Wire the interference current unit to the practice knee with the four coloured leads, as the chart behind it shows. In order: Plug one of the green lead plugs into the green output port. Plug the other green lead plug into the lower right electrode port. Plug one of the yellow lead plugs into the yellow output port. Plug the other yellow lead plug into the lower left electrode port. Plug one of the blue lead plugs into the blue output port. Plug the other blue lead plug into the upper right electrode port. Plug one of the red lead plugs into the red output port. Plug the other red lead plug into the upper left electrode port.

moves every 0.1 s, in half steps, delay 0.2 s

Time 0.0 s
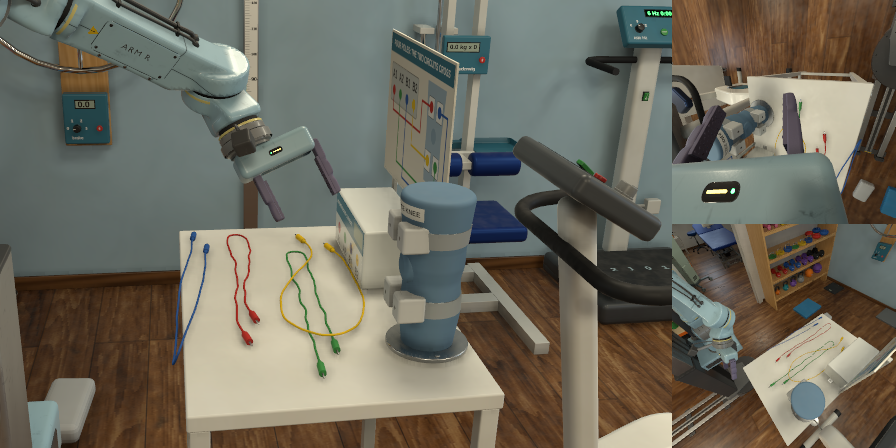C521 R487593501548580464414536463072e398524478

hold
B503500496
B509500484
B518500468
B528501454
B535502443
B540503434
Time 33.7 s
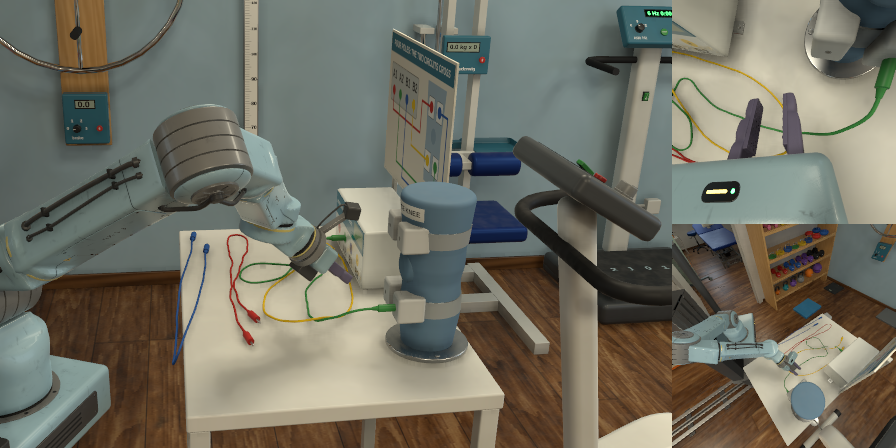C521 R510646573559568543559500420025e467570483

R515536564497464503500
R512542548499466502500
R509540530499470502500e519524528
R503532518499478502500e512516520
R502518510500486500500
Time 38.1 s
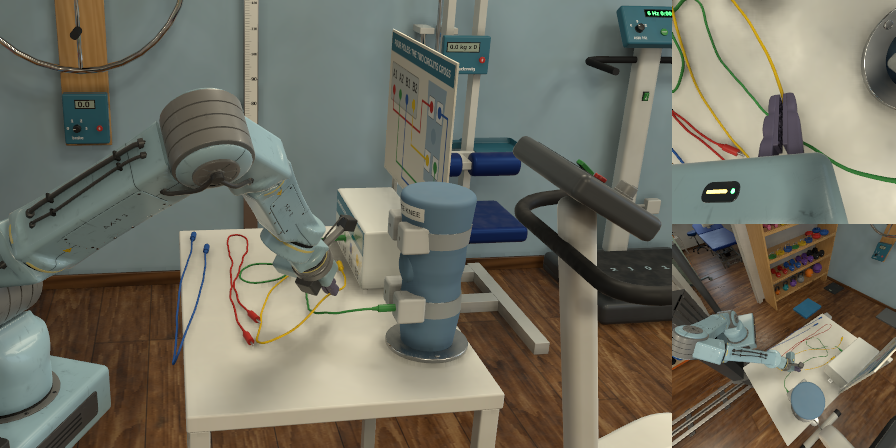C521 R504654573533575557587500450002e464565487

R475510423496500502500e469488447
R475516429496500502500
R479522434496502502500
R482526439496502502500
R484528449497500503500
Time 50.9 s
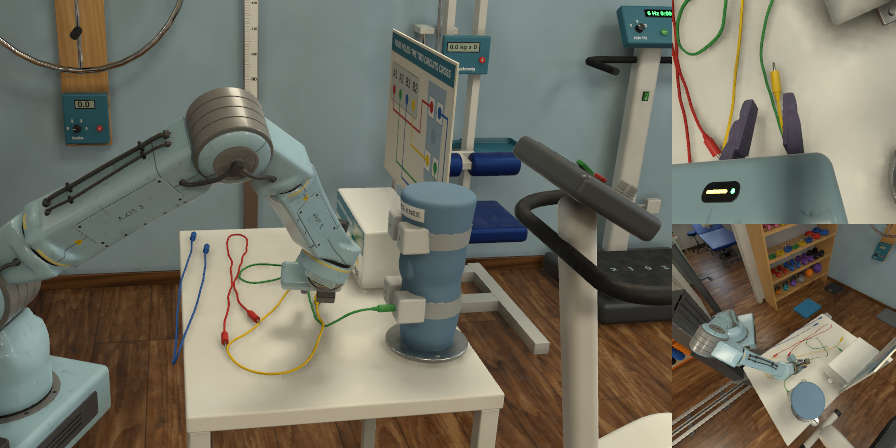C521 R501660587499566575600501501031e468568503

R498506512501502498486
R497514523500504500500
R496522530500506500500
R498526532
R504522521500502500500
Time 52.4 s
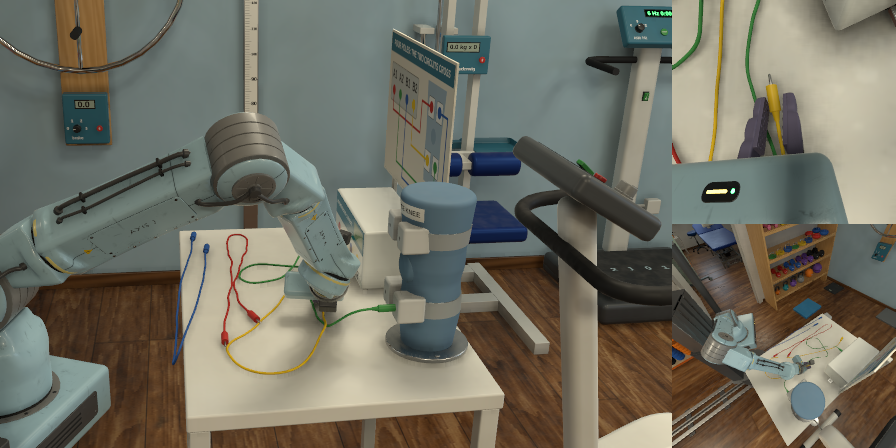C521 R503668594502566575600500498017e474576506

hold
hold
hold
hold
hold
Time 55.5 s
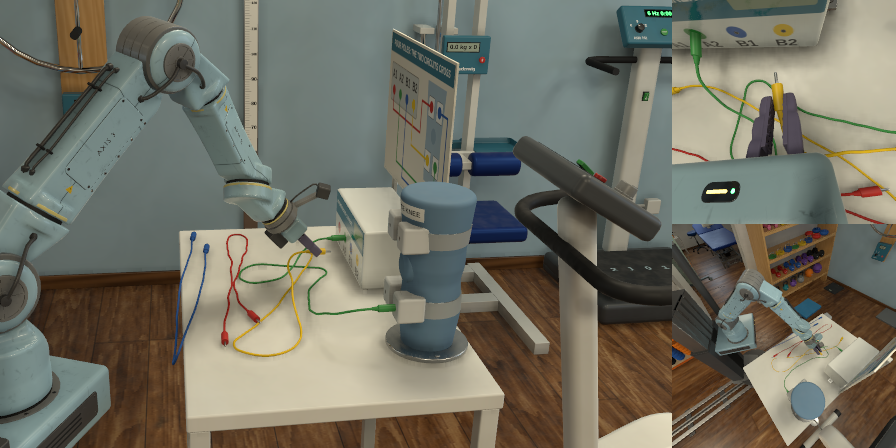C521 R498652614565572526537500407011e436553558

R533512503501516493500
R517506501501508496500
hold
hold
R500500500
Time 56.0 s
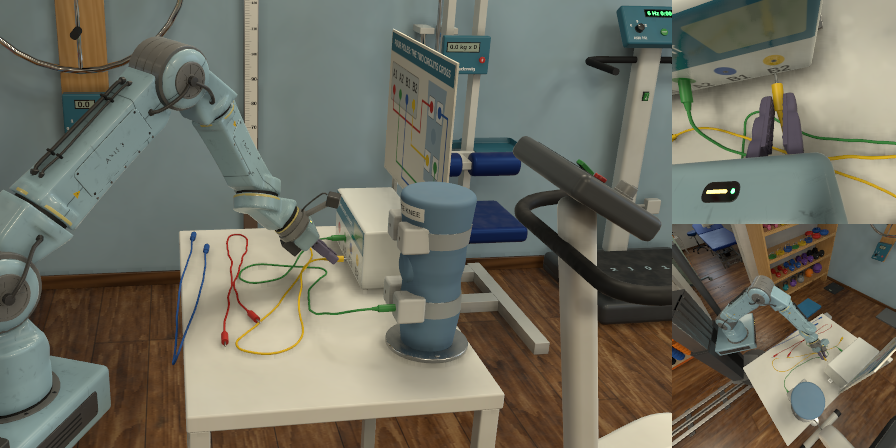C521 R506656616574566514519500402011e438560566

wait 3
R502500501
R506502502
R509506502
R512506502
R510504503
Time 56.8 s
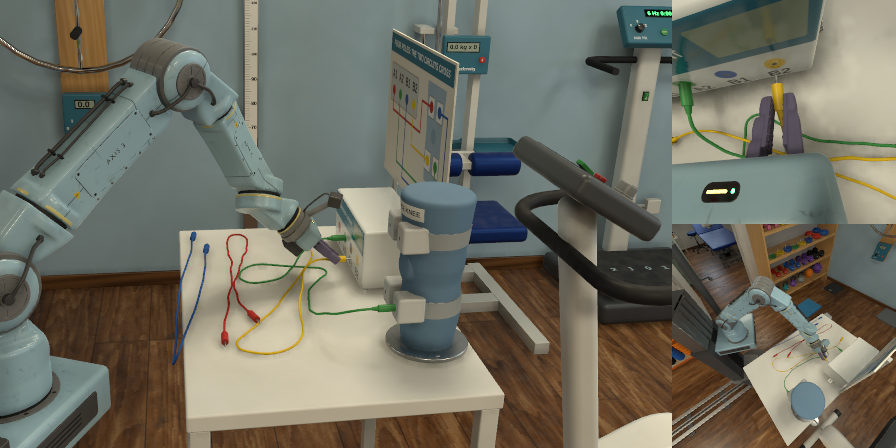C521 R507656616574566514519500402011e439561566

R510500503
R512500502
R512500502
R512500502
R513500503
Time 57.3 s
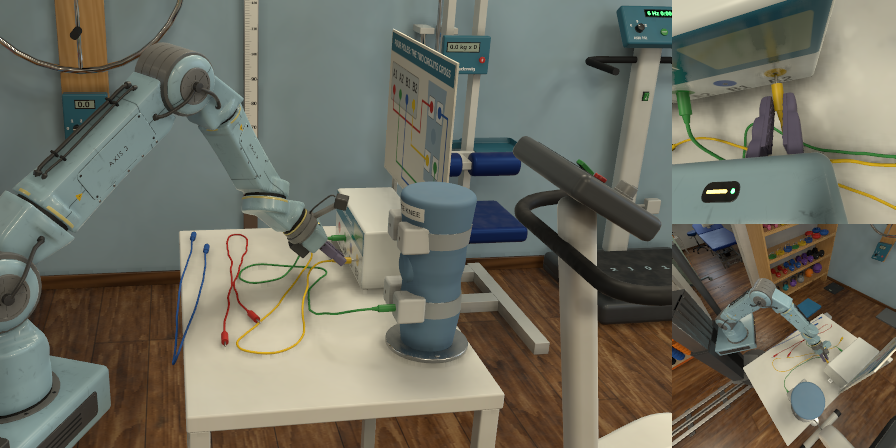C521 R510657617574566515519500402011e440563566

R513500503
R513500503
R517502504
R520502503
R517502504
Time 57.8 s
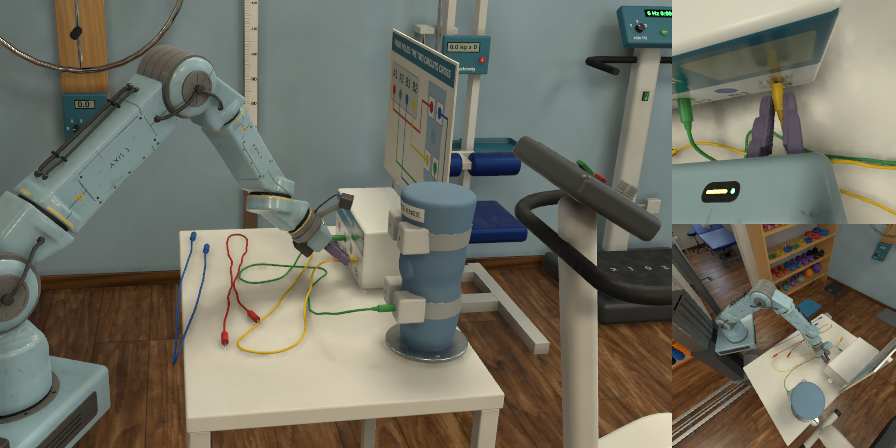C521 R512657617573566514519500402011e441563566

R513500503
R507500501
R502500501
R500500500
hold
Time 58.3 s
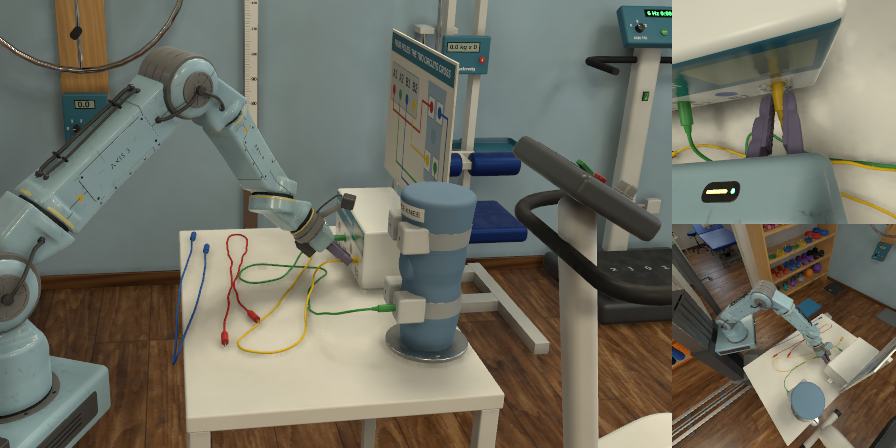C521 R513657618573566514519500402011e441564566

R500500500
hold
hold
R500500500500502500510
R500500500500502500506
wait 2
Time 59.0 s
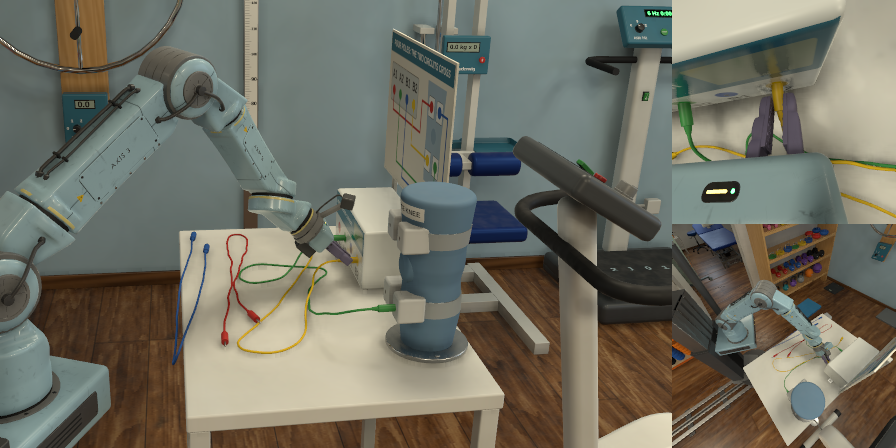C521 R513657618574566514518500402017e441564566

R497498500500498500515
R494494498
R485488496
R474478497500496500500
R468470508500490500500
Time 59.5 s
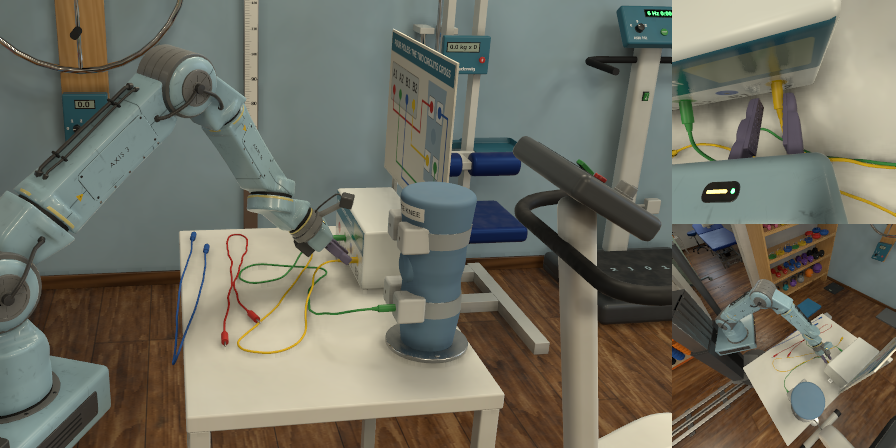C521 R512656617574566514519500402030e441563566

R469466526500482500500
R475472541500474500500
R480480553501468498500
R482486560501464498500e509500492
R483492563500464500500e515506494
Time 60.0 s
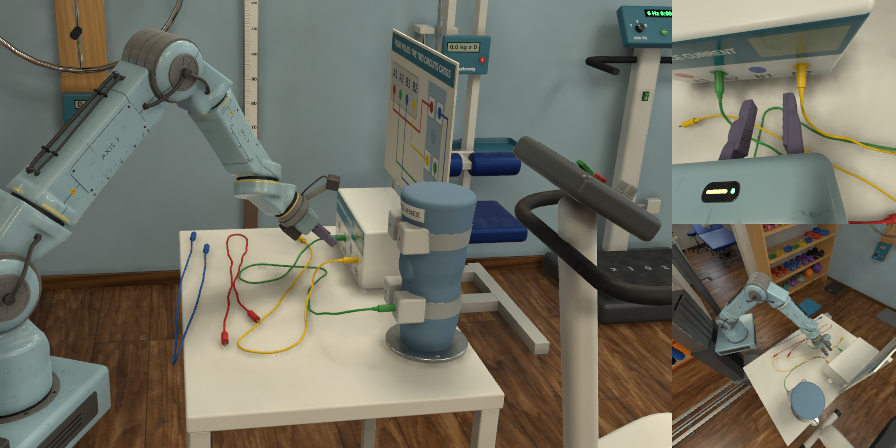C521 R504649623571566526535500406032e436557564

R484496562500464500500
R483498563501464498500
R481502562503464500514
R481504562502464501500
R482510560500464500500
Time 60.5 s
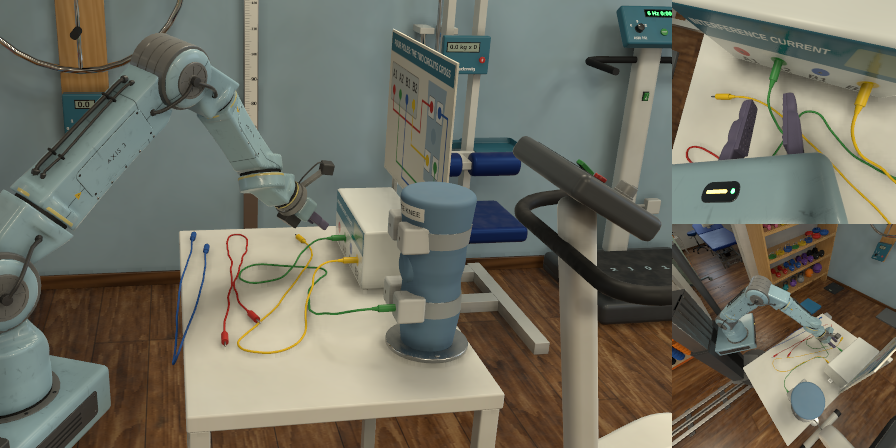C521 R499647642557565551567500425032e440560563

R479518558501464498500
R483524553503464500500
R486528546502464501500
R490532538500464500500
R493534528501464498500
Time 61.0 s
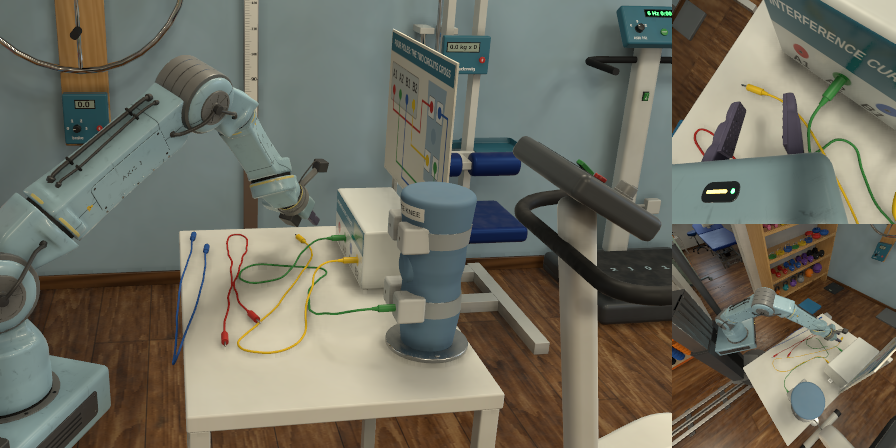C521 R494652657537565567588500452046e450570563

R499530517503470500500
R501522508502480501500
R499512504502488501500
R499506502
R501502498500498500500
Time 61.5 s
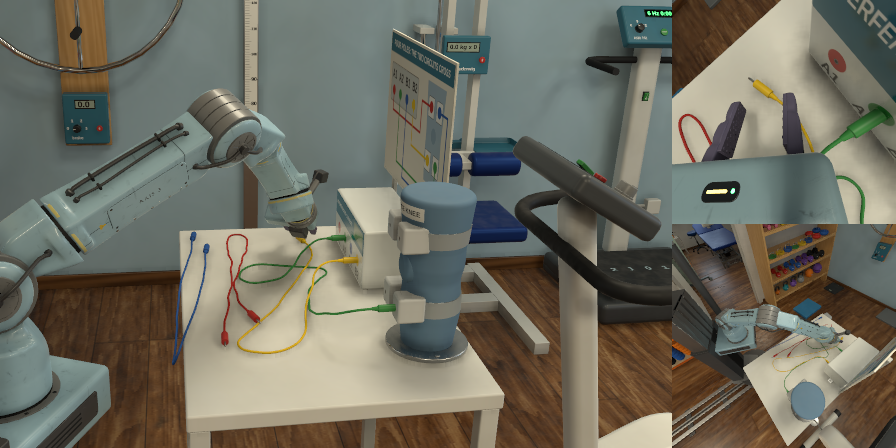C521 R493659662521565573596500473046e459580561

R499500502
hold
hold
hold
R499504507500500500497
R499510514
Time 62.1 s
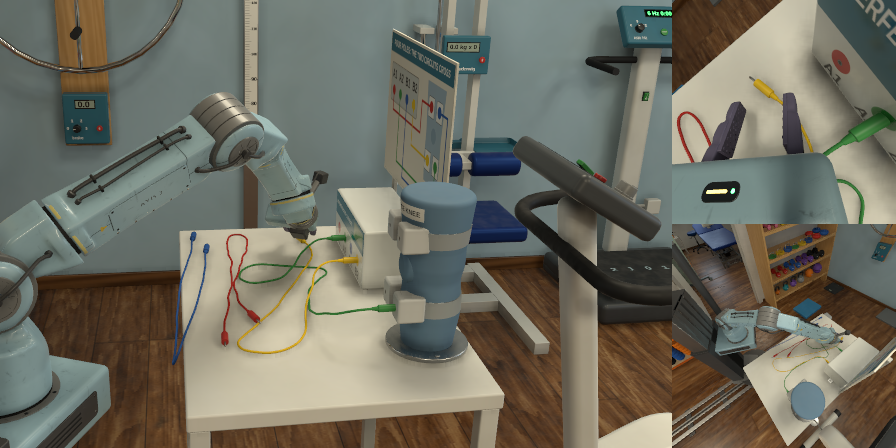C521 R493660662519564574597500475046e460581561

R496520525500498500500
R495524532
R496526530
R499524520
R501520511
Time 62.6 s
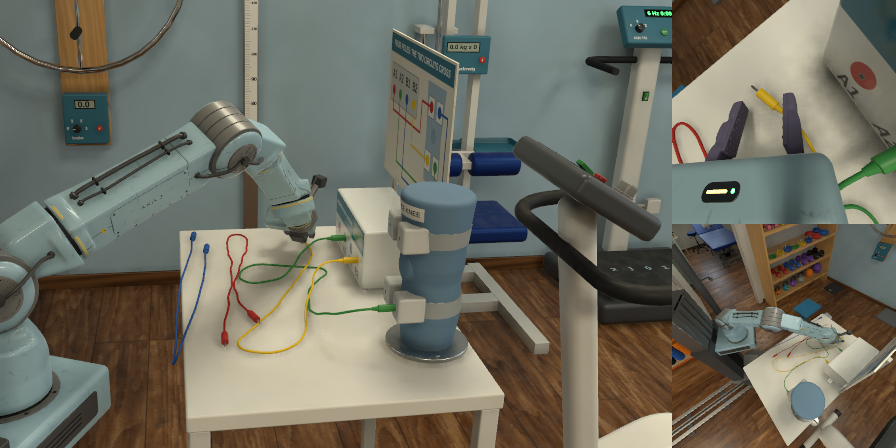C521 R492664668519564574597500476043e459585565

R501514506
hold
R500506503500498500460
R500506503500498500460
R500506503499500502460
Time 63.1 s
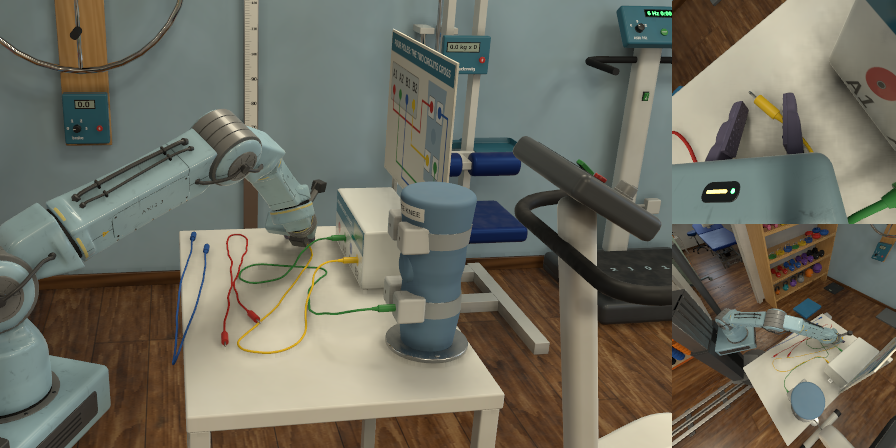C521 R492667670519564574597500476043e459590568

hold
R500506503500500500500
R500506503500500500462
hold
hold
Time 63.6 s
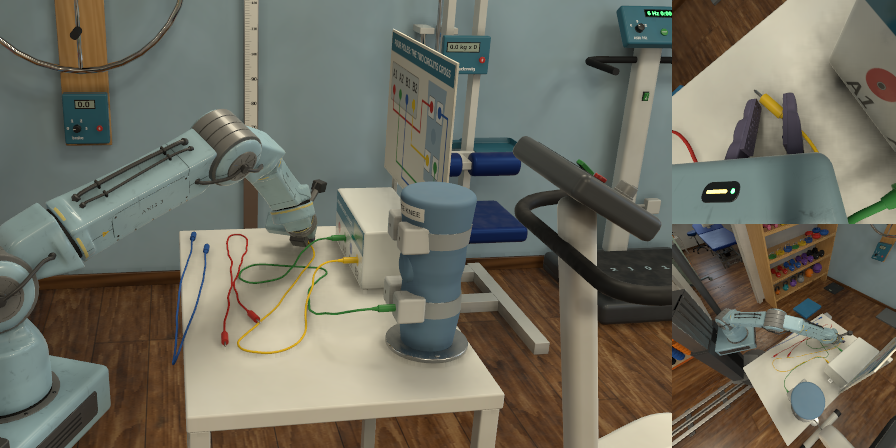C521 R492667670519564574597500476022e458589568

hold
hold
hold
hold
R500496500499502502500
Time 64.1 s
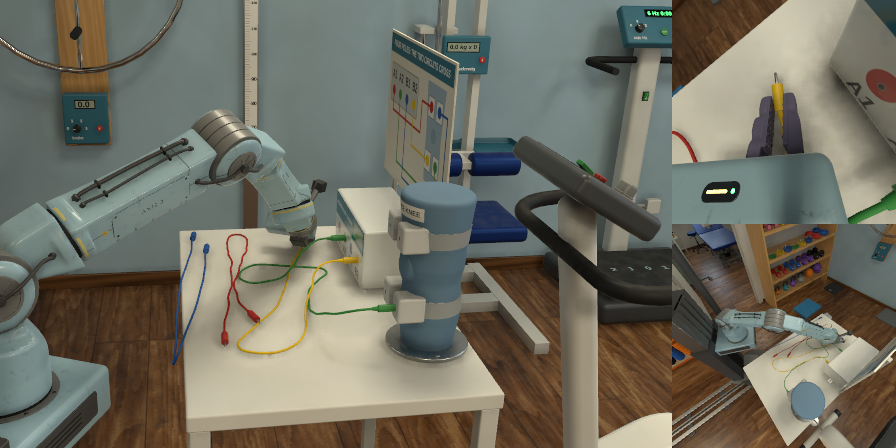C521 R492667670519564574597500476011e458590568

R501484496497508500500
R501462483497514500500
R502448468496520502500
R507450447493522502500
R508454429493524502500
R512456412495524503500
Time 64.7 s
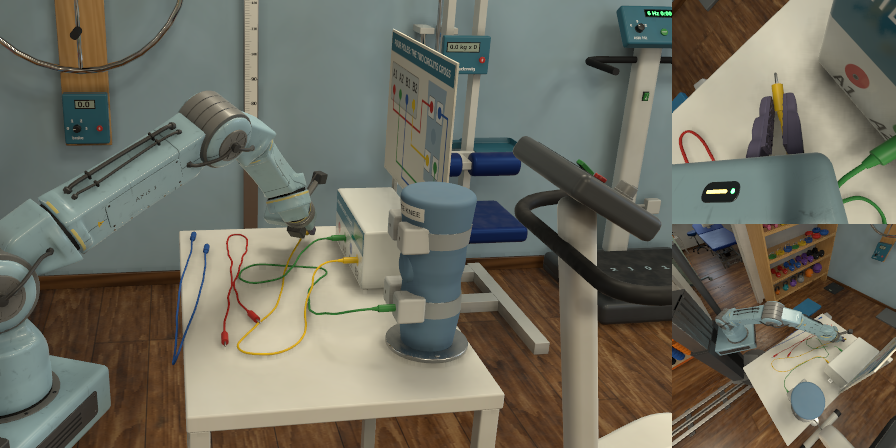C521 R493659665526566570594500465011e451576568

R514460403495524503500
R513468400493524502500
R512476399493524502500
R512482399495524503500
R513486395495526503500
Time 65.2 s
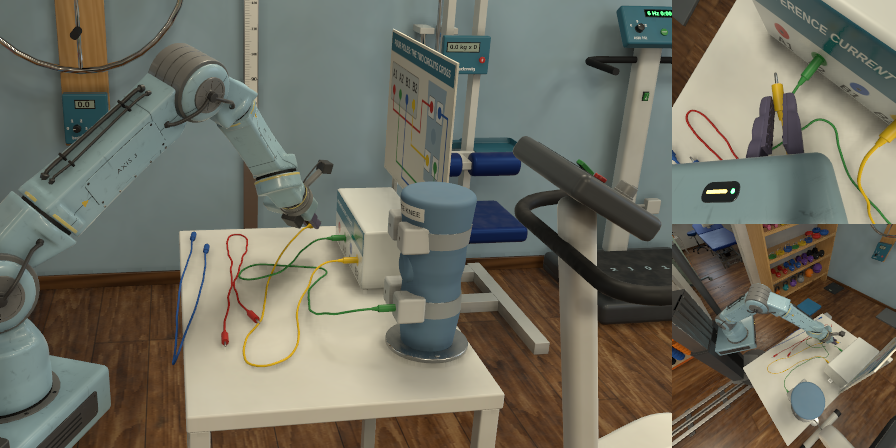C521 R496649643538570560584500447011e446560558

R511490396495524503500
R513492395497524503500e498468439
R514492396500524500500e505474433
R514492396501524498500e505476430
R513492398503524497500
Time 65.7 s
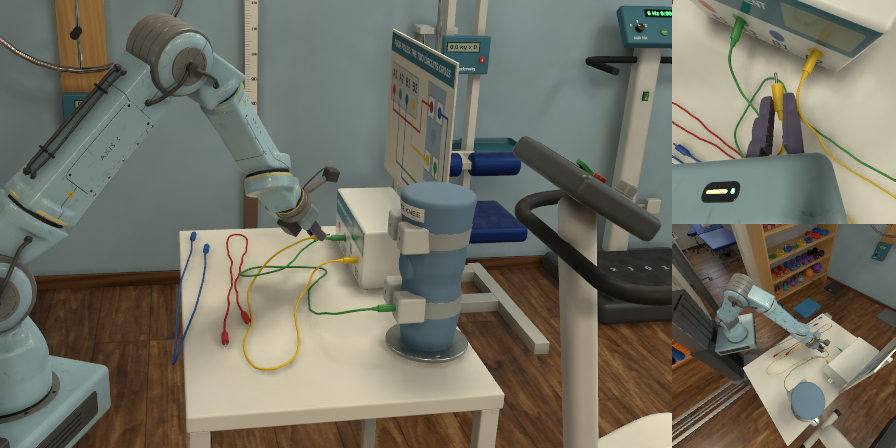C521 R500645611550573546568500427011e443548539

R514494396503524497500
R514494396502524494500
R511496396502524494500
R513498395502524494500
R515500399502524494500
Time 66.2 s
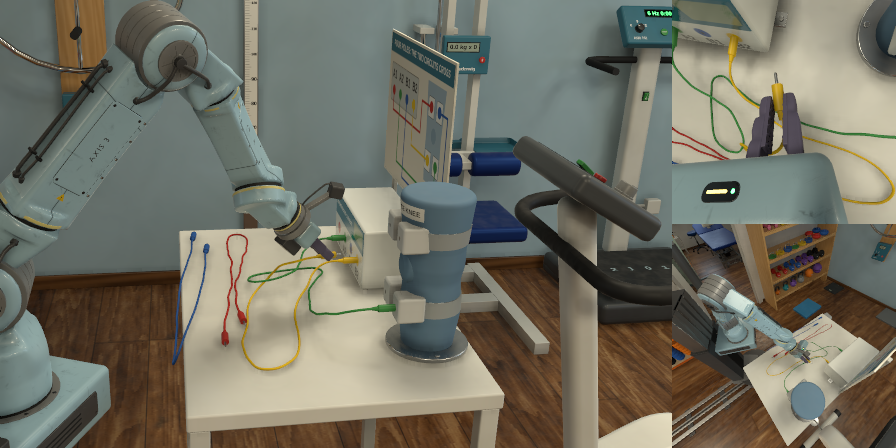C521 R503643586561571537552500415011e443543525

R520504414501524496500
R528506433501524496500
R538512462501522496500
R545516485501522496500
R537516502501516496500
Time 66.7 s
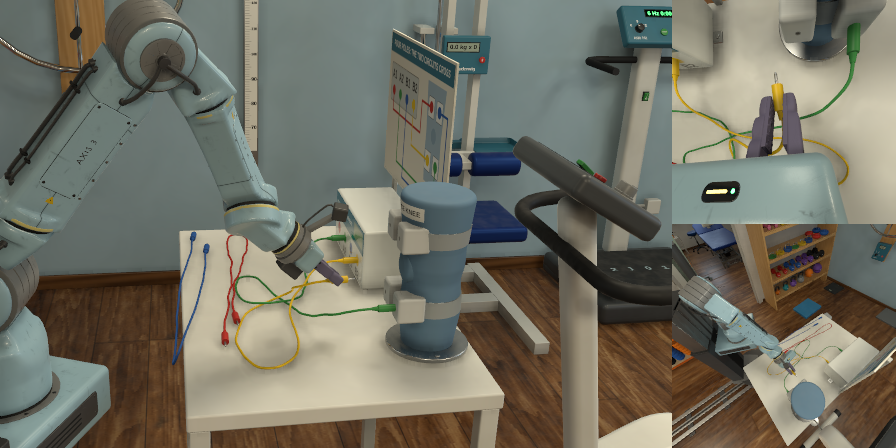C521 R508643561571567523531500405011e443542514

R526510503501510496500
R513504500
R503502500500502500500
R499500502
hold
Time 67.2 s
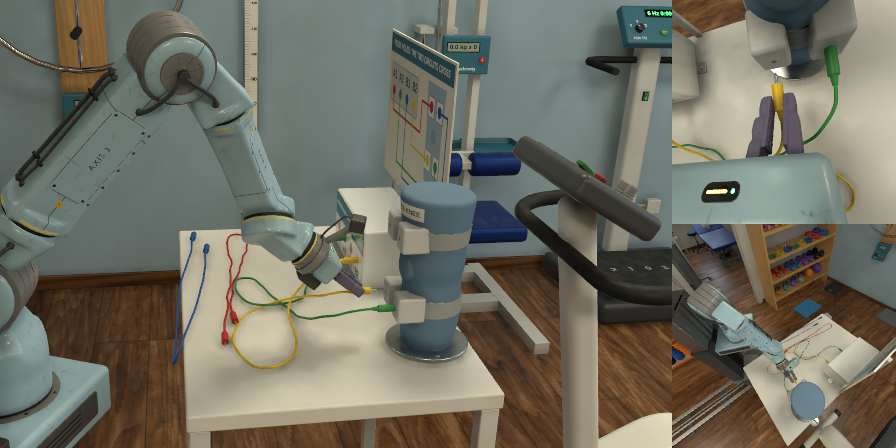C521 R516646559575564515519500402011e448546517

hold
hold
R506504502
R513506503
R515504504
R513502503
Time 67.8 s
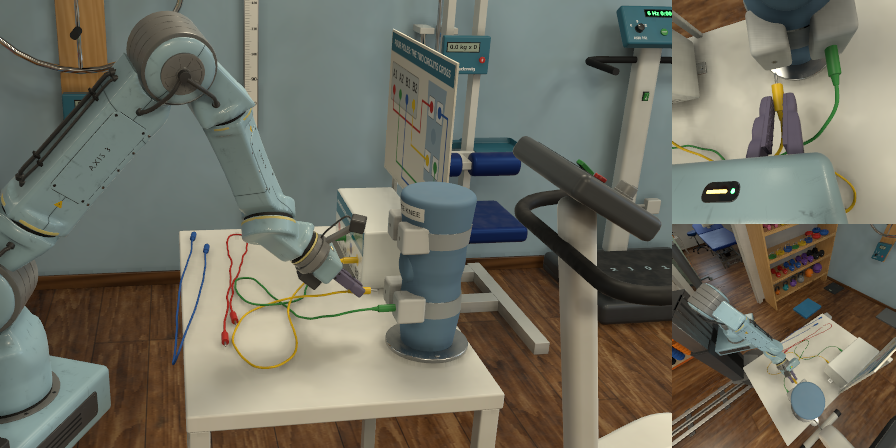C521 R517646560575564514518500402011e449546517

R510500503
R509500502
R504498501
hold
R502500501
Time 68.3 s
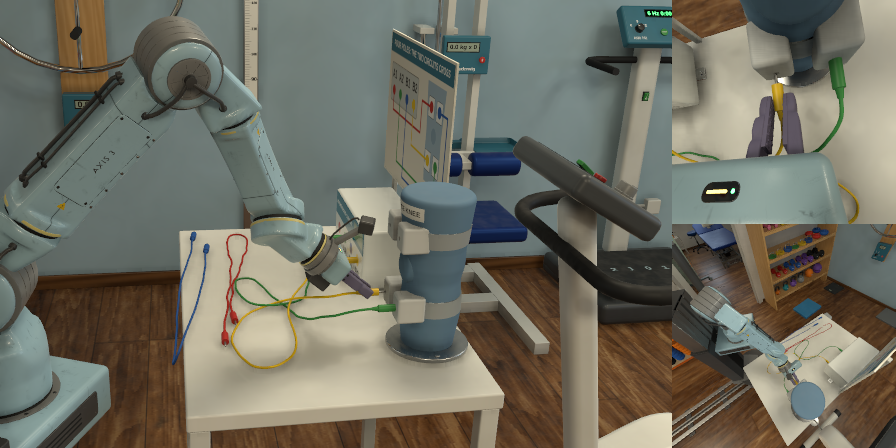C521 R520647560575564514518500402011e450548518

hold
R502500501
R509500502
R517500504
R525500504
R526500506
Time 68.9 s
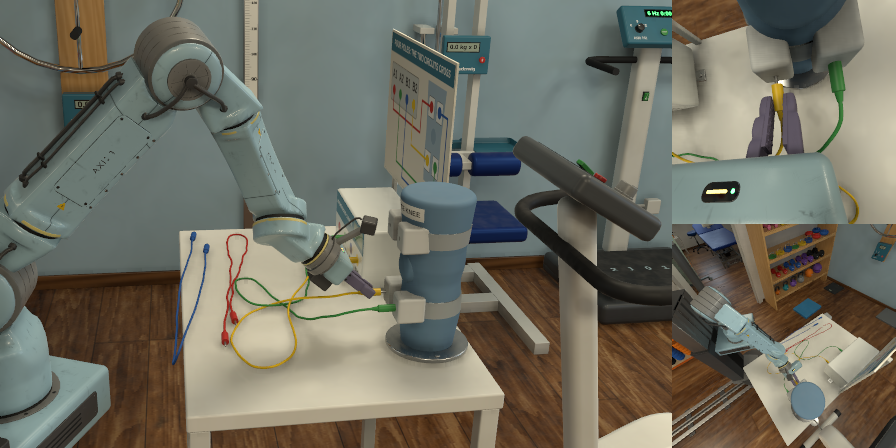C521 R521647560575564514518500402011e451548518

R525502504
R519502505
R506502502
R497500500
R496500499
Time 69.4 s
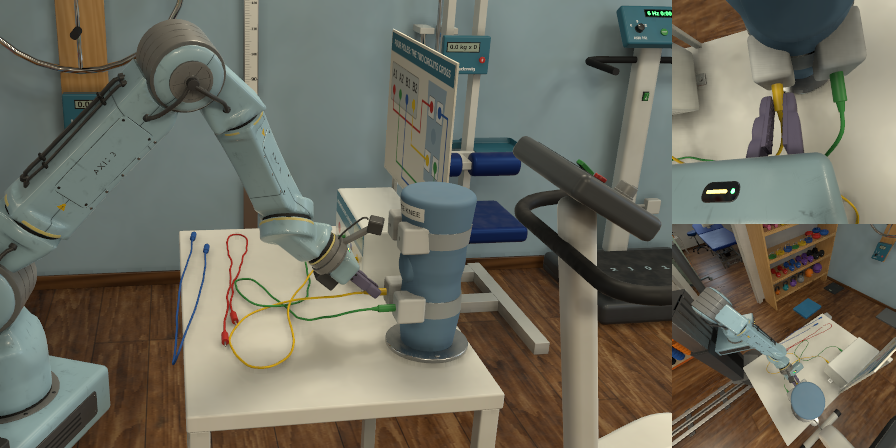C521 R523647561575565514518500402011e451549518

hold
hold
R500500500
hold
R497500500
hold
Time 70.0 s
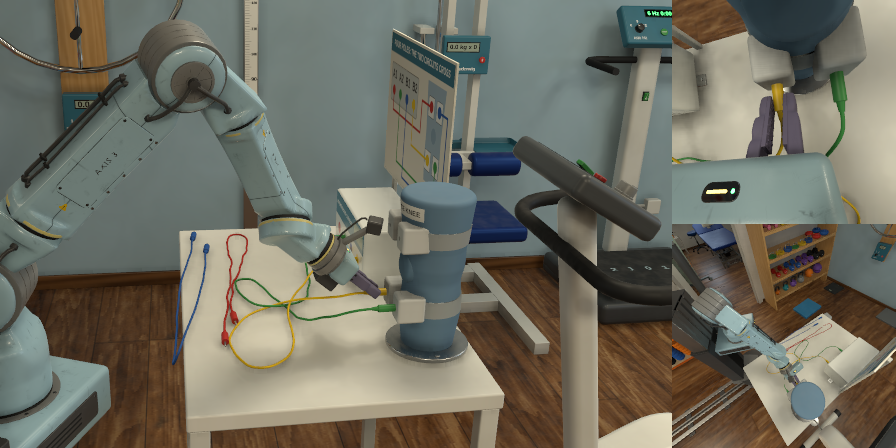C521 R523647561575564514518500402011e451549518

R497500500500500500510
R497500500500500500506
hold
hold
R497498500500500500515
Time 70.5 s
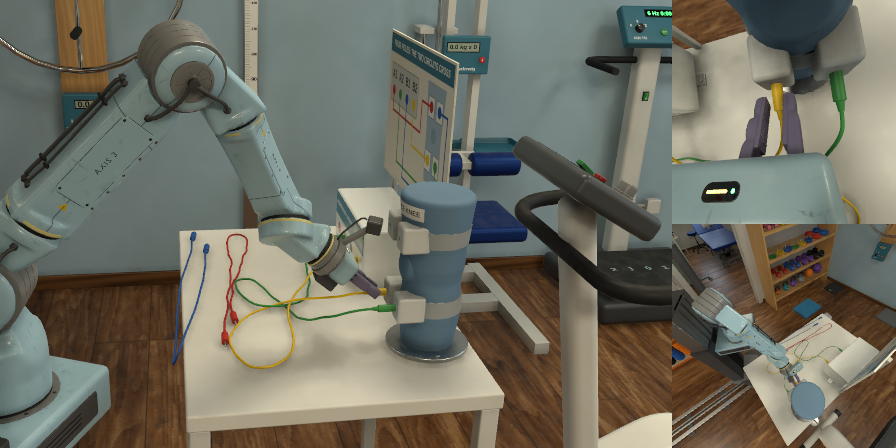C521 R523647561576564514518500402018e451549518

R491494498
R481488498500498500500
R465480502500494500500
R451476517500490500500
R438484542500482500500
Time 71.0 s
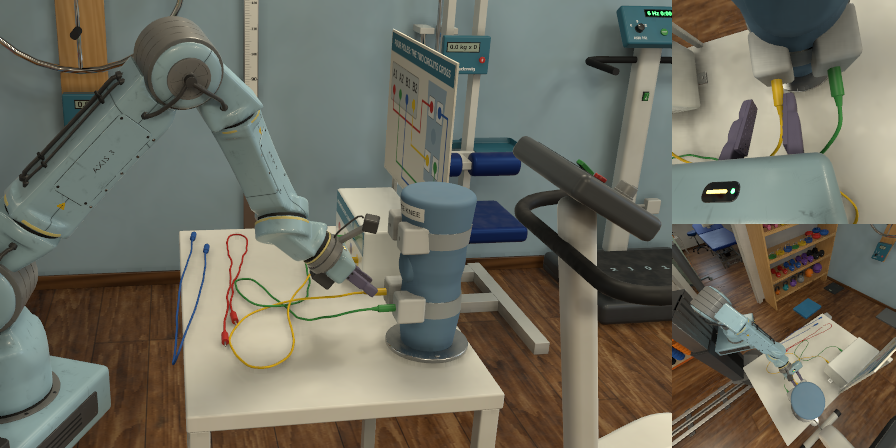C521 R521646560575564514519500402032e450547518

R432492566499476502500
R429500582499472502500
R427504588502470501500
R429506589502468501500
R427506588500468500500
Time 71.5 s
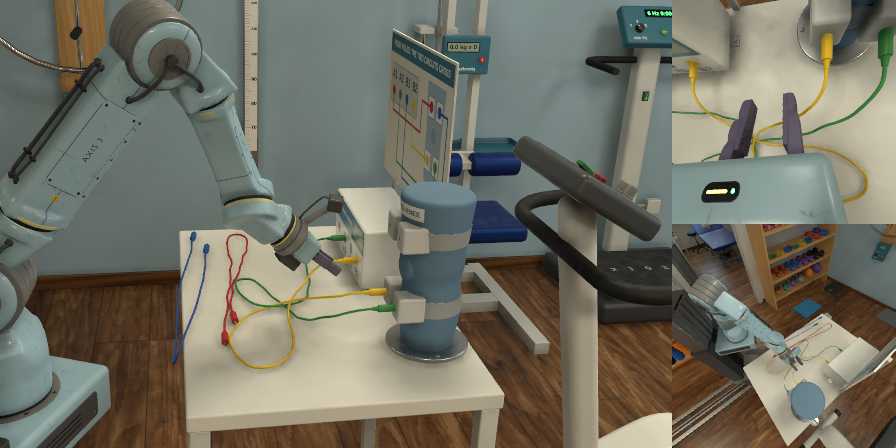C521 R502642576571564529539499408032e442542522

R426506589500468500500
R427506588500468500500
R427506588500468500500
R427506588499468502500
R427506585499468502500
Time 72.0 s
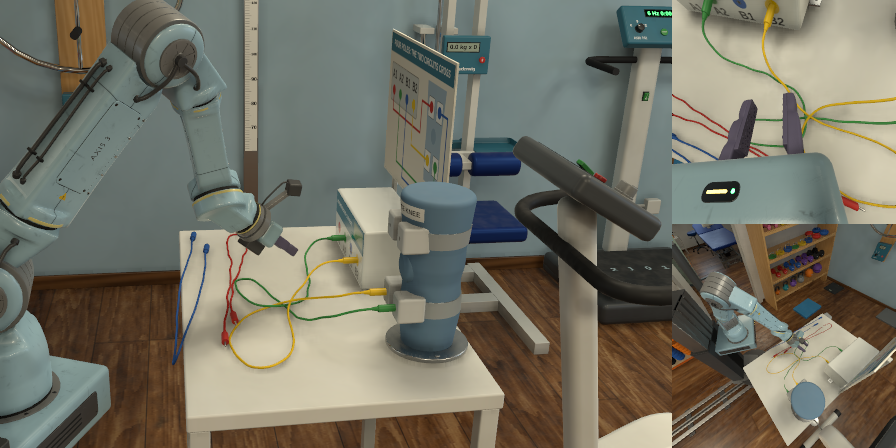C521 R482644600559565549564500424032e442544532

R425506586502468501500e510520536
R427508588502468501500e521528532
R428510586500468500500e520530536
R425510586500468500500e511530544
R424512585500468500500e513536544
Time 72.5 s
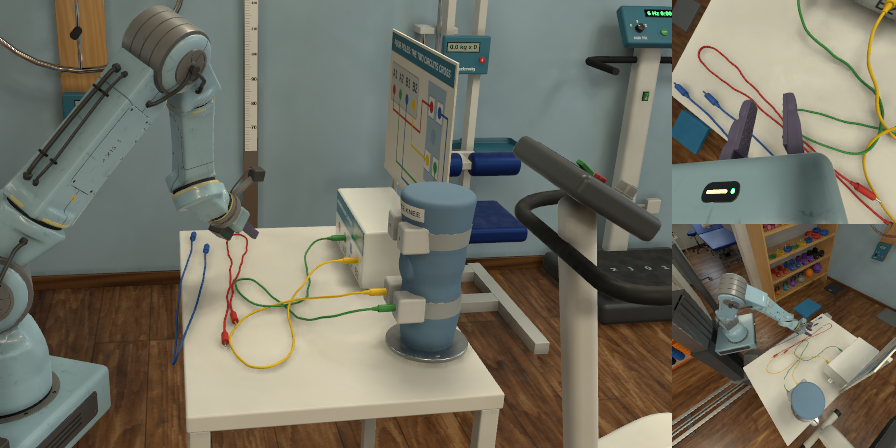C521 R464646621543565562582500443032e443548540

R425514584500468500500e516540547
R429516582502470501500
R428520583502468501500e511546553
R437526575500468500500e512552548
R452532559500470500500e523558539
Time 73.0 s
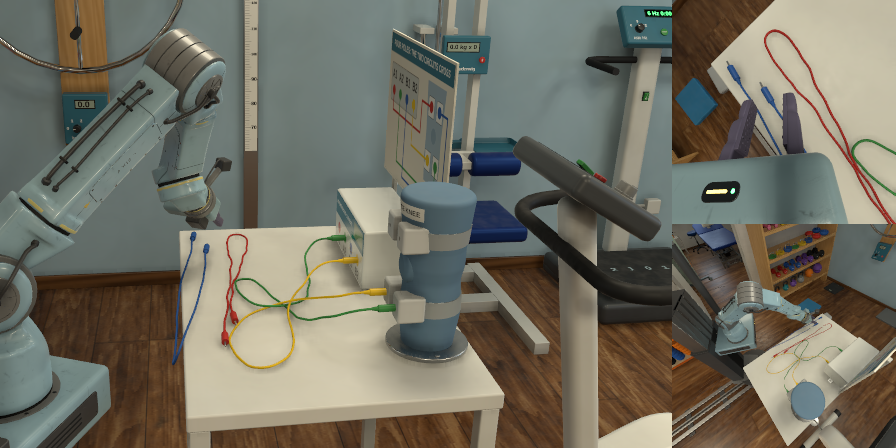C521 R442650647521565573596500473032e447560556

R466536545500474500500e531560528
R487532526500482500500e533550513
R496524512500488500500
hold
hold
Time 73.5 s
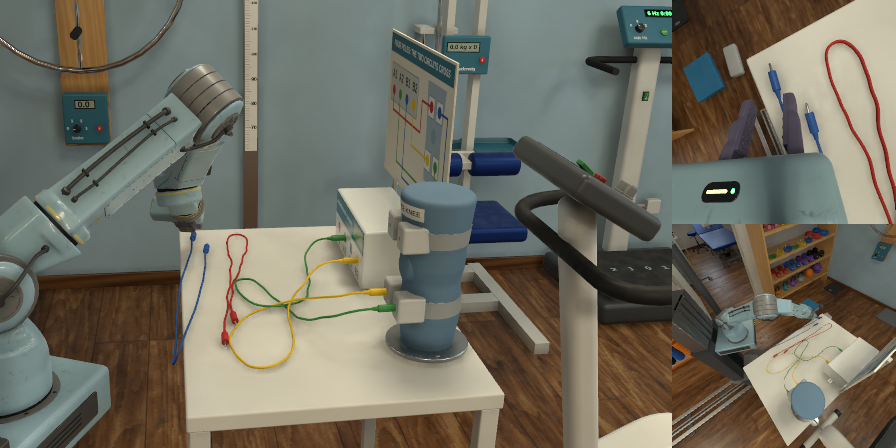C521 R432658660504566575600499495032e452572563

hold
hold
hold
R499504507502496501500
R497510516502494501500e511522506
R498518524500490500500e511534512
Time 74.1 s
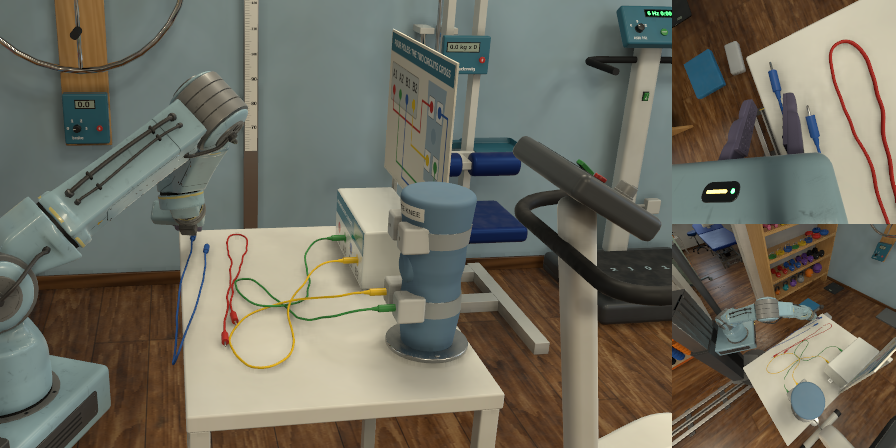C521 R432660661501565576600500498032e454574563

R495522529500488500500e512540517
R496526527500490500500e512540517
R497524520500494500500e509534515
R498518512
R499512507
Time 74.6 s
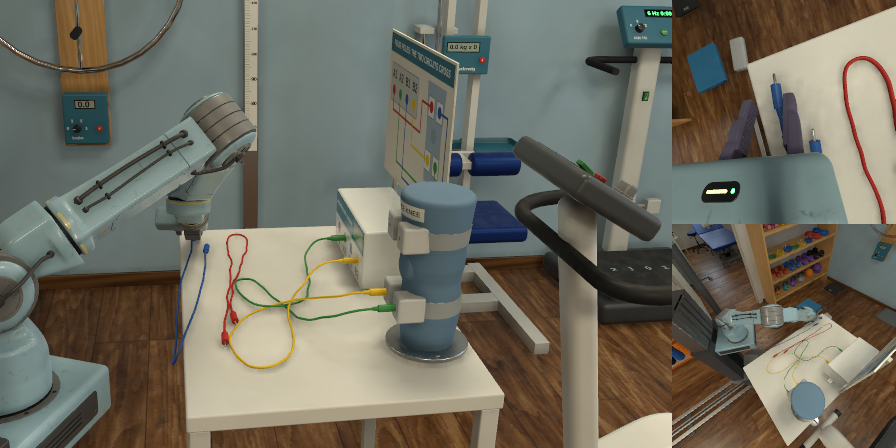C521 R431665667496566575600500506032e456582566

R500508503
hold
hold
R500502500500500500468
hold
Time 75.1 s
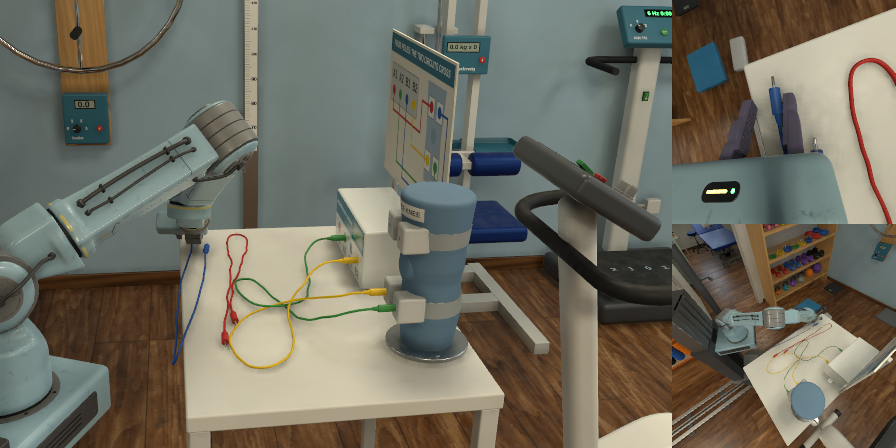C521 R431668668495565575600500507032e457586568

hold
hold
hold
hold
hold
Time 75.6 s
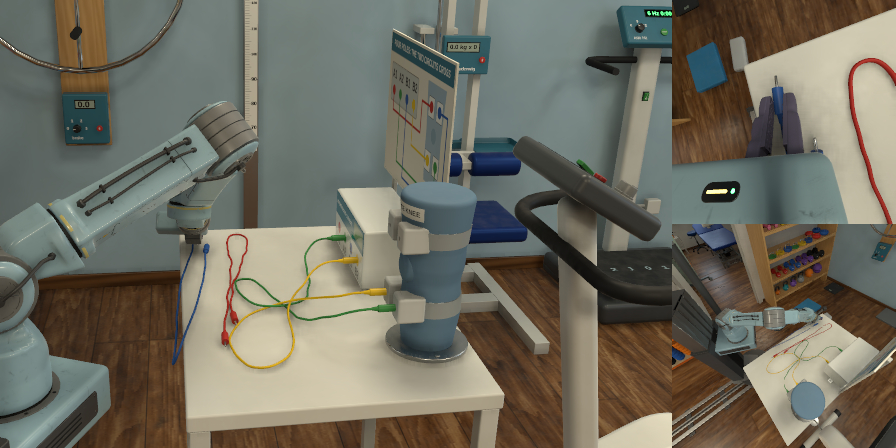C521 R431668668495565576600500507011e457586568

hold
R501490498497504500500
R504478495494510501500
R509460489492518501500
R519448482490526500500
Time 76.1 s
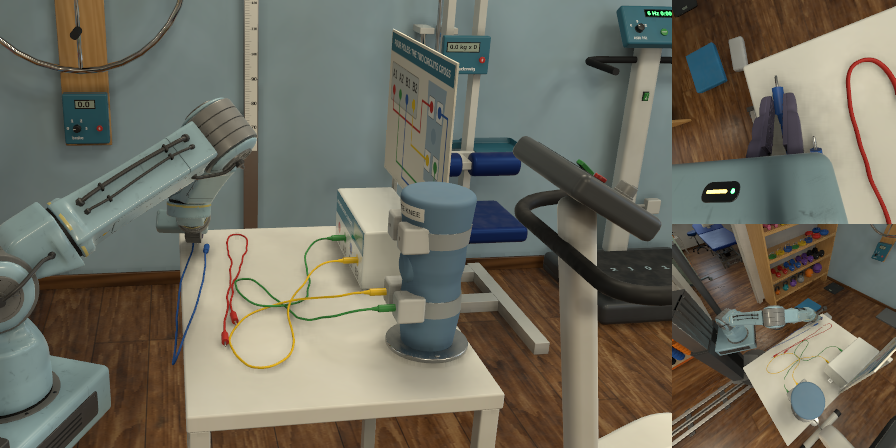C521 R431665668497567574600500503011e455582568

R533446475487532500500
R548452469486534502500
R558458467486532502500e444434486
R562464465488532503500
R560474464488532506500
